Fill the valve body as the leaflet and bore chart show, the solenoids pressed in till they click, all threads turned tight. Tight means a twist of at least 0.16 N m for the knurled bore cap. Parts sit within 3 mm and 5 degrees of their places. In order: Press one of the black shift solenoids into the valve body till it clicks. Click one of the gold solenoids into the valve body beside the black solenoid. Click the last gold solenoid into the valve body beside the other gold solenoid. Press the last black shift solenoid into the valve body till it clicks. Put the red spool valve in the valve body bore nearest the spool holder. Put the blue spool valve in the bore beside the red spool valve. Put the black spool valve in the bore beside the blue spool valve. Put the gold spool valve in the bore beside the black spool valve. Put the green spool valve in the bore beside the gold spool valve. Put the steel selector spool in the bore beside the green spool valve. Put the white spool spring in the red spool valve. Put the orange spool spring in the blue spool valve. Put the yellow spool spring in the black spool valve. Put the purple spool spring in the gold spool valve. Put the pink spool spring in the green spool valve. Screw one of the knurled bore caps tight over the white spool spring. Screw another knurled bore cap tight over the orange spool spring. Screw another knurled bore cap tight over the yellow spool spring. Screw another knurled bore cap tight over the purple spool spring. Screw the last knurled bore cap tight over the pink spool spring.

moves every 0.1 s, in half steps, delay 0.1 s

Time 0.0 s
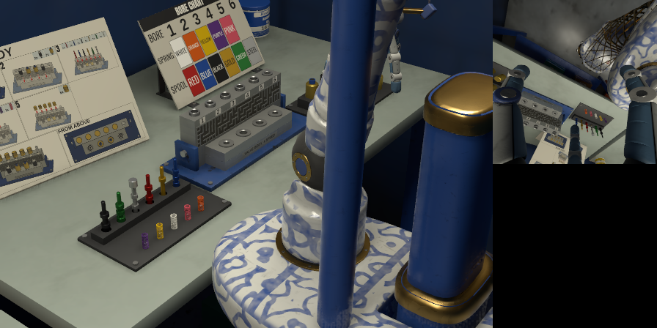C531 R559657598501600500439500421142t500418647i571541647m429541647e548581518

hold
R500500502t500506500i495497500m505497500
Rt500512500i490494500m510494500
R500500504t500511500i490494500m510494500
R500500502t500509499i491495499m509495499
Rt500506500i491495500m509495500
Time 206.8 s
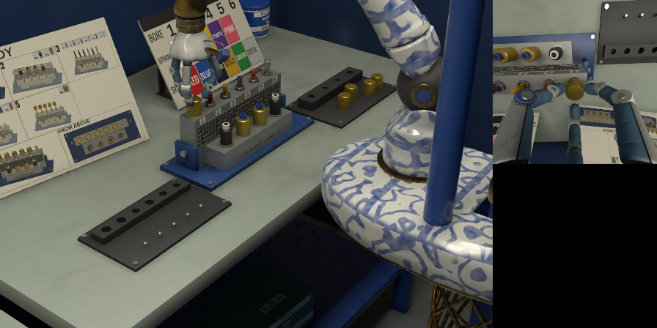C531 R471691636499600500416500446036t500475647i522513647m477513647e541593609

R500500500500384500500
R500500502502384500500
R500502500502384498500
R502506500500384498500
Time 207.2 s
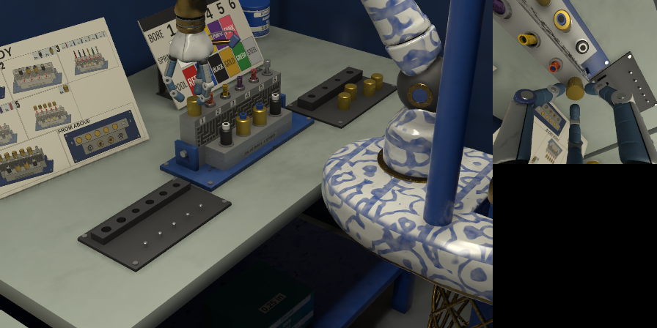C531 R471691636499600500479500402036t500475647i522513647m477513647e542593613

R502508502500384500500
R500508500500384500500
R500506498500386498500
R500506500500392498500t500503500i497498500m502499500
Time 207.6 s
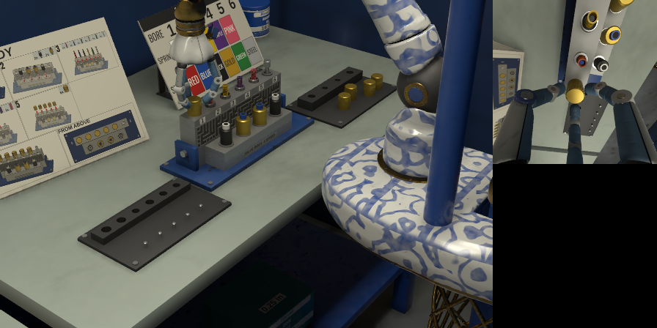C531 R471693636500600499571499430036t500475647i522513647m477513647e543595620

R500504500500424500500t500505500i495497500m504498500
R500502500500462500500t500505500i495497500
R502500500500486500500t500505500i495497500m504498500
Rt500501500i499499499m504498500
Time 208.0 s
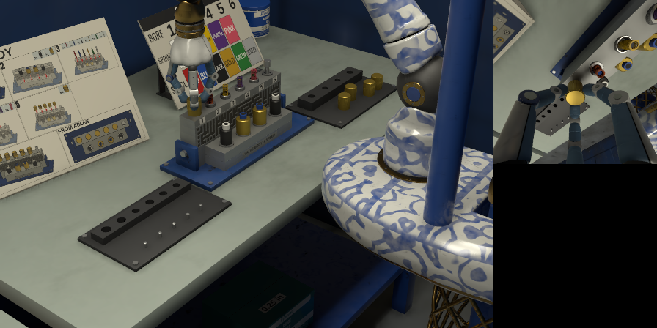C531 R471693636500600500592499461027t500479647i519511648m481511647e544595622

R500500500t500504498i494496497m504498498
R500500500500500500500t500513494i484490491m514492492
R500500500500506500500t500517492i479487488m519489489
R500498500500544502500
R500498500500582502500
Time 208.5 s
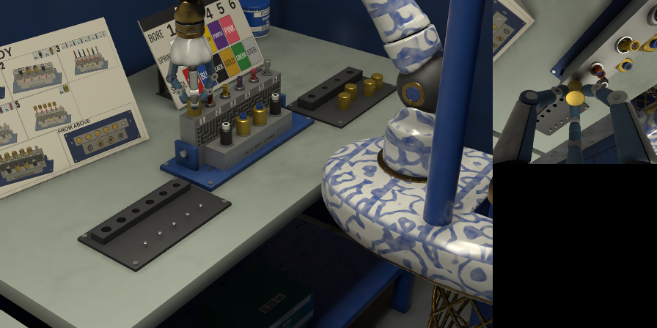C531 R471694636500600500591499460024t500480646i517510647m482510646e544595622

R500498500500598500500t500516492i479488488
R500498500500602500500t500518491i477487486m521487488e492496474
R500496498500600502500t500520489i474485483m523486485
R500496498500602502500t500521489i473484483m524485484
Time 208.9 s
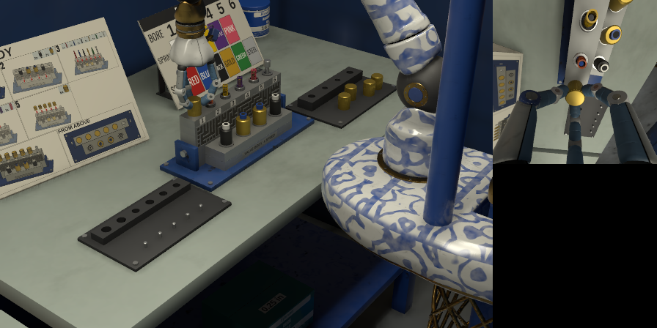C531 R471694636500600500535500406024t500481646i517510646m483510646e542594616

R500496500500602500500i473485483
R498496500500602500500
R498496498500600502500
R498496498500600502500
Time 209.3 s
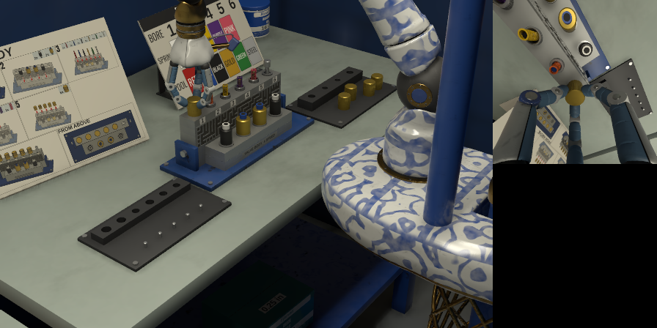C531 R471694636500600500468500405023t500481646i517510646m483510646e541594613

R498496500500602502500
R498496500500600502500
R498496498500602502500e490500474
R498496498500602500500
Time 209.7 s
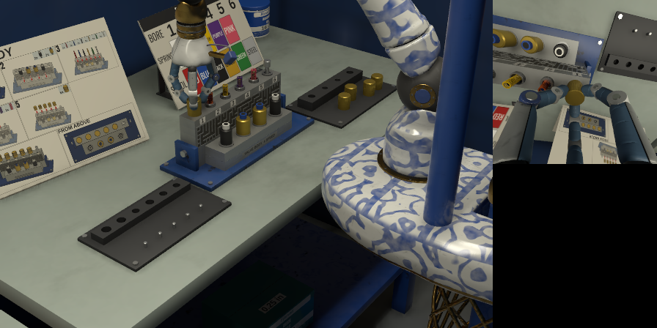C531 R472694636500600500411500454023t500481646i517510646m483509646e540594609

R498496500500602500500
R498496500500600502500
R498496500500600502500
R498496500500600502500
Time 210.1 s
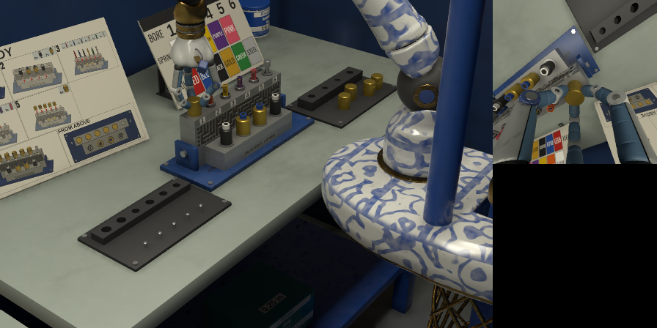C531 R472694636500600500408500540023t500481646i516510646m482509646e537594604

R498496500500600500500
R498496500500600500500i475484484
R498496498500602502500
R498496498500602502500e490506474
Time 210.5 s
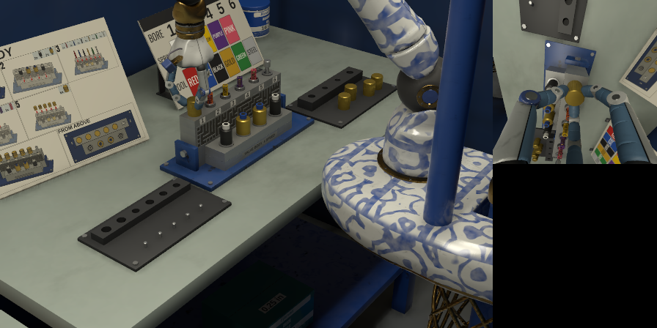C531 R471694636501600500462500593023t500481646i516510646m482509646e535595600

R498496498500600500500
R498496498500600500500
R500496498500600500500
R500496498500596500500i476483483m526486484
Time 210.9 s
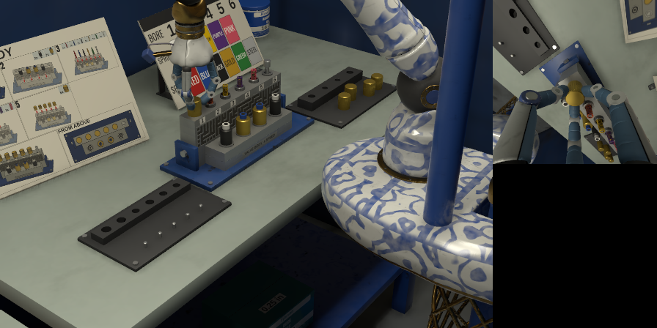C531 R471694636501600500538500592023t500481646i516511647m482510646e533597595

R498496498500576500500
R500496498500552500500
R500494498500542500500
R500494498500540500500
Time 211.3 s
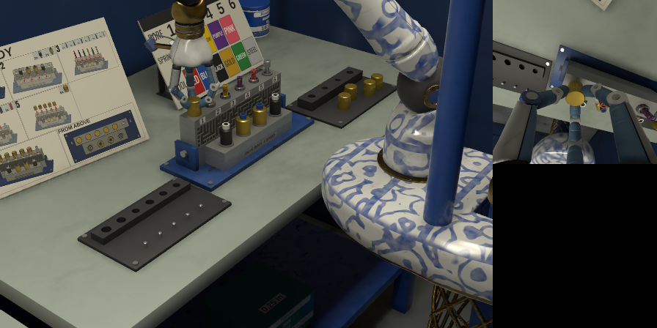C531 R471694636501600500580499560023t500481646i517510647m483511646e531598592

R498496498500540502500
R498496498498540502500
R500494498498540500500e492506486
R498496498500540500500i472486482m523483484
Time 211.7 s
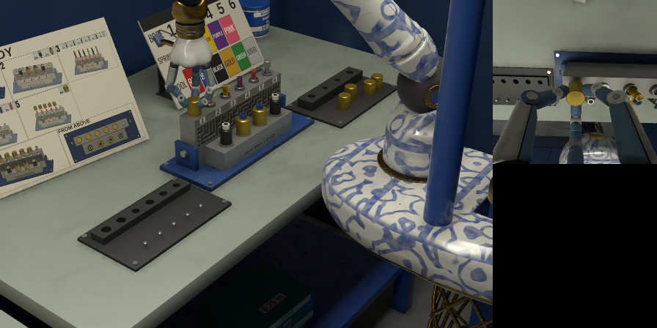C531 R471694636500600500593500536023t500482646i518509647m484512646e530599590

R498496498500540500500m521482484
R500496500500540500500
R500496500500540500500i470488482m520480485
R500496498498540500500
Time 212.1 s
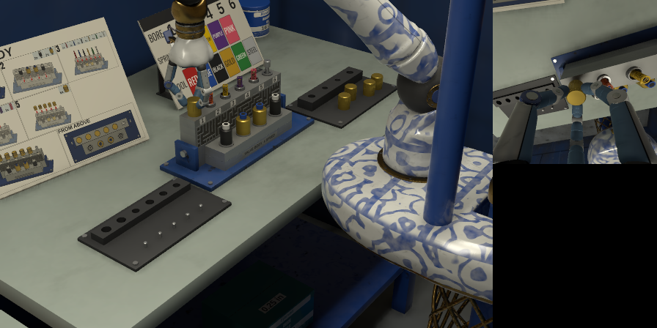C531 R471694636500600500600500503024t500482646i520507647m486514646e529601587

R500496498498530500500i468491481m519477484
R500496500500520500500i467494482m518477485
R500496500500514500500i466495482m517476485
R500496498500514500500
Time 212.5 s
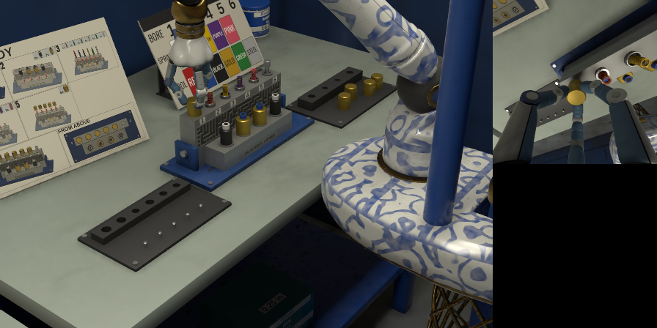C531 R471694636500600500598500483024t500482646i521505647m486514646e528601586

R500496498500514500500t501520489i465496481m517476484
R500496498500514500500
R500500500500498500500t501520489i465497481m517476484
hold
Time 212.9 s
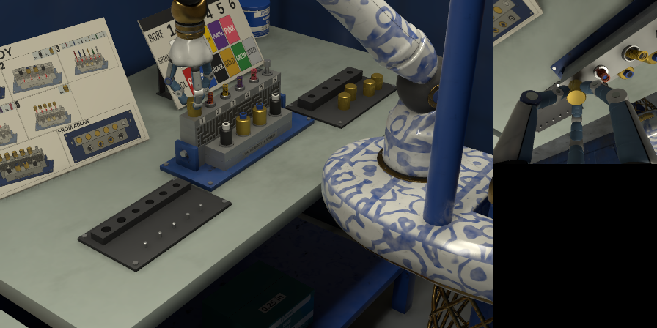C531 R471694636500600500597500475023t500482646i521506647m485512646e528602585

R500498498t501519489i465497481m518476484
hold
Rt501519490i465497481m519476484
R500500500500500500500
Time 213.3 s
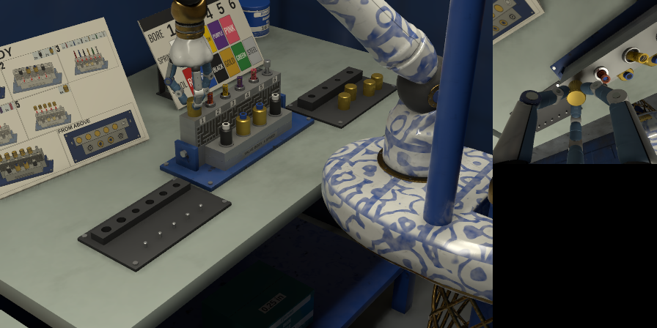C531 R471694637500600500598500478023t500482646i519507647m484511646e528602586

Rt501519490i465498481
hold
hold
R500500500500500500500t501518490i465497481
Rt501518490
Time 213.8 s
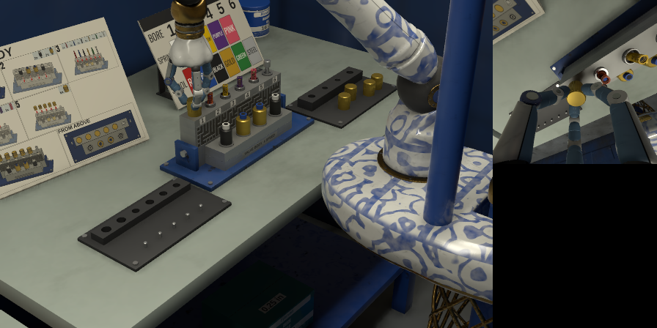C531 R471694637500600500598500478023t500483646i519509647m482510646e527602586

Rt501518490m522479483
Rt501518491
Rt501518491i465497481m522480483
R502498498t501509496i481497492m512489493
R502498496498504500500t500500499i500499500m501500500
R502498496t500499500i501500500m499500500
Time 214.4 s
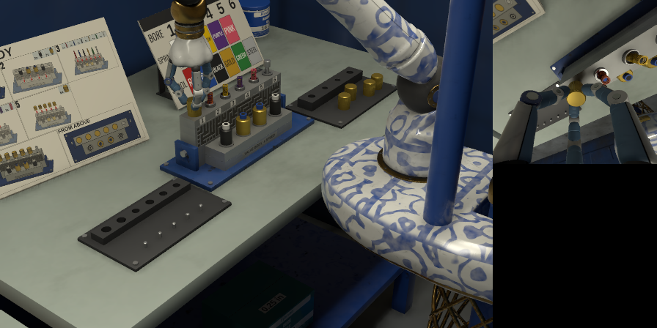C531 R471694637501600500598499479025t500482646i520509647m481510646e528602586

Rt500499500i500502500m498500500
R502498498500502500500t500499500i500503500m498500500
Rt500498500m498501500
Rt500498499i500502499
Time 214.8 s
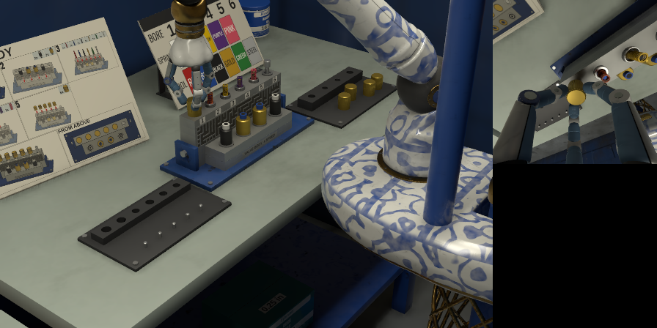C531 R471694636501600500597499477030t500479646i522511647m479510647e528602586

hold
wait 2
R500490500500494500500t500496501i503502500m497502500
R500474500500480500500t500495501m497503500
R508458506500464500500t500495501
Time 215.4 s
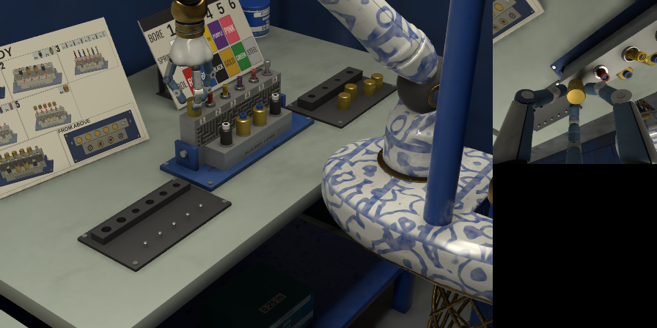C531 R471692636501600500598499481035t500476646i523513647m477512647e529600586

R518446514500448500500m499502500
R534452526500440500500
R552468540500438500500
R566486550500436500500
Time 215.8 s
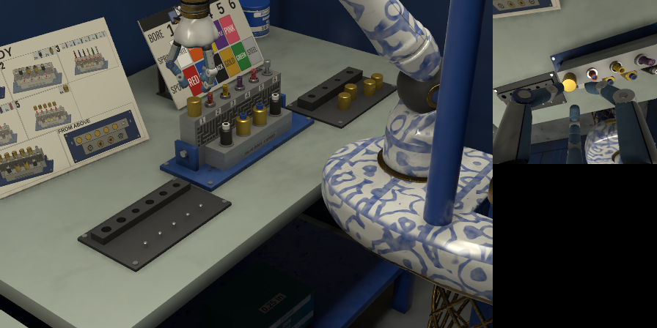C531 R475683639500600500599500516040t500472646i525514647m475514647e535595589

R572502552500438500500
R574514556500438500500
R576522558500436498500
R578526558502436498500
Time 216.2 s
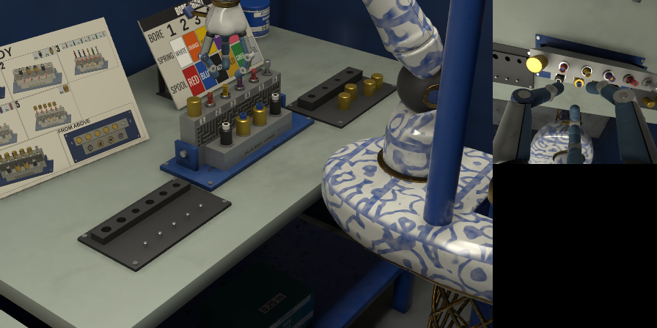C531 R493684653500600499576501565040t500472646i525514647m475514647e546589599

R578526558502438500500
R578526558500438500500
R578526560500436498500
R578526560502436498500
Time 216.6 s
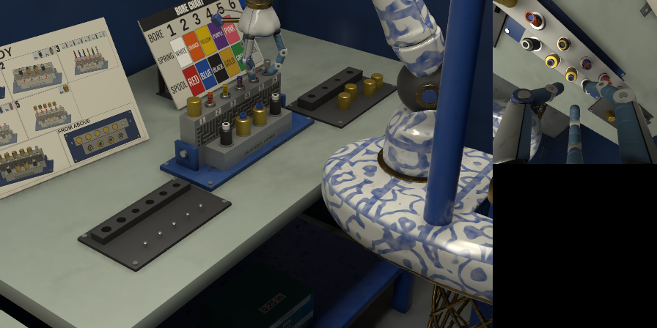C531 R508689664500600499542501591040t500472646i525514647m475514647e550587605

R578524558502438500500
R578524558502436500500
R578526560502436498500
R578526558502436498500
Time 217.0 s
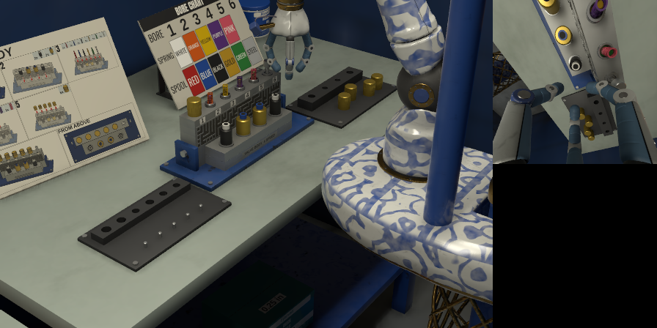C531 R528695679500600500488500599040t500472646i525514647m475514647e554588617

R578526558500436500500
R578526558500438500500
R578530560502436498500
R574536556502436498500
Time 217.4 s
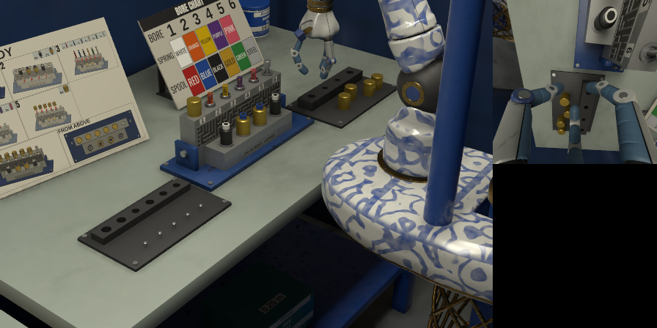C531 R545702692500600499444500583040t500472646i525514647m475514647e558591629

R570546552502438500500
R554550542502442500500
R534552526502448498500
R516544512502462498500
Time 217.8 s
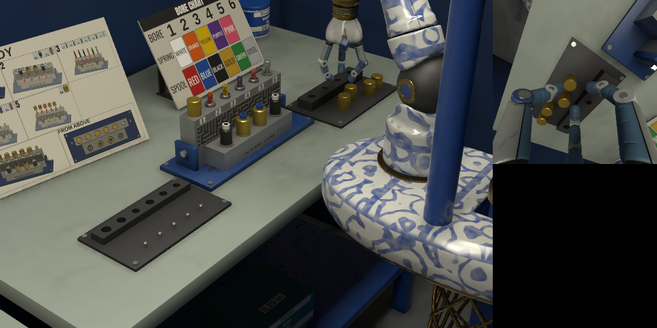C531 R558712702500600500413500549040t500472646i525514647m475514647e562597641

R506528504502478500500
R502514500502490500500
R500506500500496500500
hold
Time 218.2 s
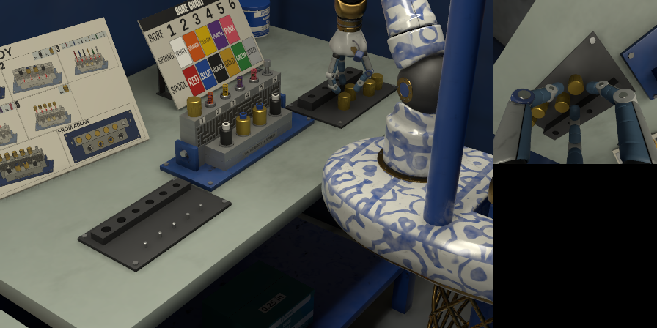C531 R560718703500600500406500535040t500472646i525514647m475514647e563599643

R500498500
hold
hold
hold
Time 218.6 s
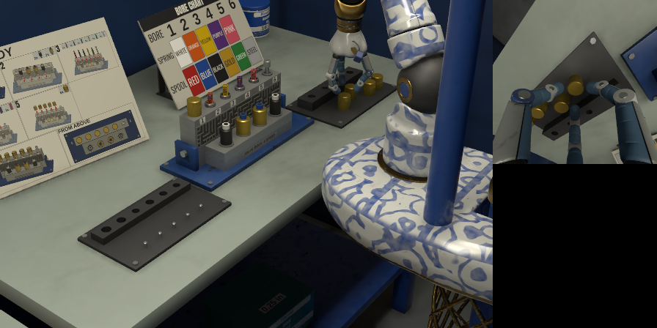C531 R560718703500600500406500535040t500472646i525514647m475514647e563599643

R500516500e490508506
R498530502
R498528502
R500518500t500502500i497499500m502499500
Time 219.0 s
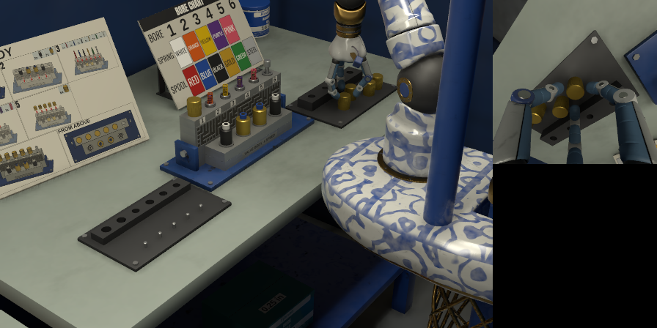C531 R560722703500600500406500535040t500472646i525514647m475514647e561601645

R500510500t500505500i495498500m504498500
R500506500
Rt500505500i495497500m504498500
Rt500505500i496497500m504497500
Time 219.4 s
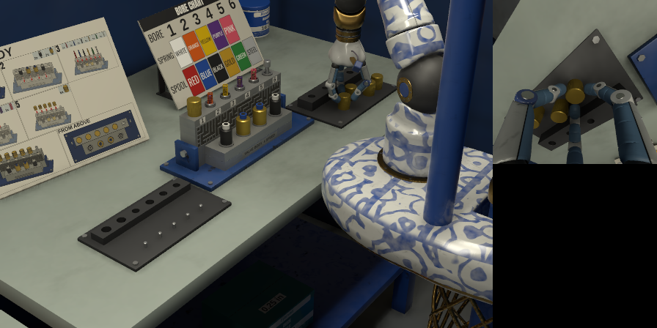C531 R560724703500600500406500535031t500477646i520512647m479512647e561602647

Rt500505500i495497500m504497500
Rt500499500i500500499m505497500
Rt500507497i490494495m510495496
Rt500516492i480488488m519489489
